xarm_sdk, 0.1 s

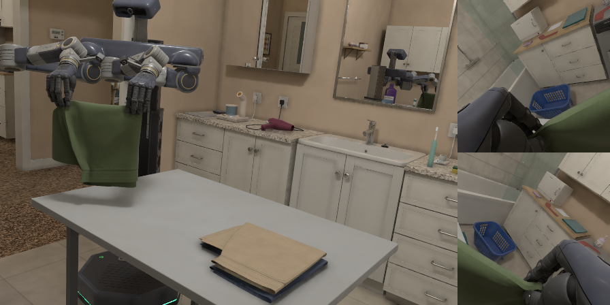R 561 -106 1127, 25 12 -96, 97 0 25, 2, tips 13 35 123, 22 52 126, 4 53 125, -13 47 122, -28 49 109. L 562 104 1125, 25 -13 -96, -97 0 -25, 3, tips 20 -33 125, 21 -52 126, 3 -49 125, -12 -44 120, -28 -49 109. Base. Camera 1912 456 1326, -97 -2 -22, -4 100 9
right.set_servo_cartesian([560.6, -105.8, 1127.2, 165.2, -6.7, 91.8])
right.set_gripper_position(19)
right.move_thumb(13.4, 35.4, 123.2)
right.move_index(21.9, 51.5, 126.1)
right.move_middle(4.3, 53.4, 125.3)
right.move_ring(-13.0, 47.0, 122.1)
right.move_little(-28.0, 48.8, 109.2)
left.set_servo_cartesian([561.8, 104.5, 1124.9, -165.2, -7.2, -91.8])
left.set_gripper_position(25)
left.move_thumb(19.6, -32.7, 124.9)
left.move_index(21.3, -51.8, 126.1)
left.move_middle(2.9, -49.3, 124.5)
left.move_ring(-11.6, -43.5, 120.3)
left.move_little(-27.9, -48.7, 109.3)
base.move(0.0, 0.0, 0.0)

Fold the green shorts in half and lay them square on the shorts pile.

right.set_servo_cartesian([560.5, -106.1, 1127.3, 165.1, -6.7, 91.8])
right.set_gripper_position(1)
right.move_thumb(20.5, 73.5, 102.9)
right.move_index(17.9, 24.7, 112.5)
right.move_middle(4.4, 42.4, 119.4)
right.move_ring(-12.9, 46.8, 122.0)
left.set_servo_cartesian([561.6, 104.9, 1125.2, -165.2, -7.2, -91.8])
left.set_gripper_position(0)
left.move_thumb(21.3, -75.9, 101.9)
left.move_index(18.1, -25.3, 112.9)
left.move_middle(4.8, -39.2, 118.8)
left.move_ring(-11.2, -41.5, 119.2)
left.move_little(-27.8, -49.4, 109.3)
base.move(-45.9, 31.9, -3.3)
